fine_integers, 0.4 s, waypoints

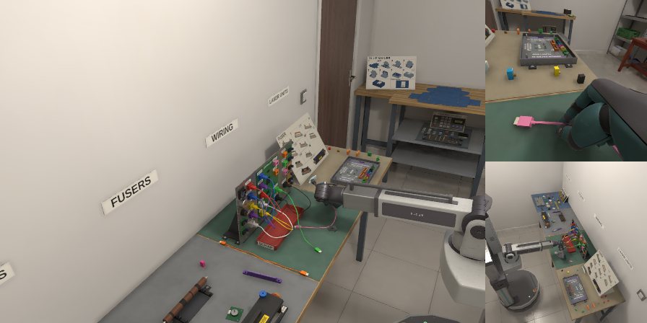R 630 -257 878, 35 -36 -86, -72 -70 0, 0, tips 15 42 122, 17 51 120, 7 33 71, -8 28 64, -17 31 56. Base. Camera 397 1299 1964, 35 -81 -47, -93 -37 -6
62995,-25742,87781,26237,-11044,7086,0,1542,4189,12238,1743,5127,11966,660,3336,7104,-798,2838,6449,-1664,3121,5629,0,0,0

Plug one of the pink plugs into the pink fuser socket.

62781,-25431,87097,26254,-11058,7060,0,1776,6047,11401,2056,3653,11314,655,3346,7073,-827,2847,6350,-1600,3124,5710,-34,-26,-3
